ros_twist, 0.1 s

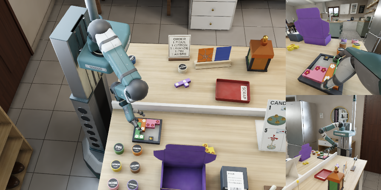R 284 -142 853, 65 9 -75, 16 -99 1, 58, tips 15 -3 124, 15 97 125, 7 43 73. Base. Camera 648 -982 2373, -22 54 -81, 95 30 -6

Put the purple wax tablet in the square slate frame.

twist: {linear: {x: 0.014, y: 0.024, z: 0.107}, angular: {x: -0.20, y: 0.14, z: 0.26}}
gripper: {position: 0.043}
thumb: {thumb_x: 0.000, thumb_y: 0.060, thumb_z: 0.000}
index: {index_x: 0.000, index_y: -0.060, index_z: 0.000}
middle: {middle_x: 0.000, middle_y: -0.001, middle_z: 0.012}
cmd_vel: {linear: {x: 0.000, y: 0.000}, angular: {z: 0.00}}
